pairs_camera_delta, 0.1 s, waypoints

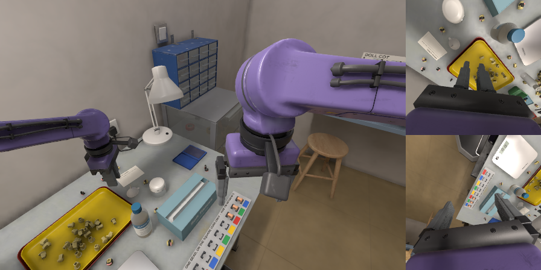R 84 106 345, 0 80 60, -100 4 -6, 94. L -286 141 611, 0 80 60, 7 60 -80, 20. Base. Camera 668, 0 -80 -60

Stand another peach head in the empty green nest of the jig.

R: position x=-1 y=+0 z=+0 | L: position x=+0 y=-1 z=+0 | base forward=+32 left=+4 turn_left=+13.6
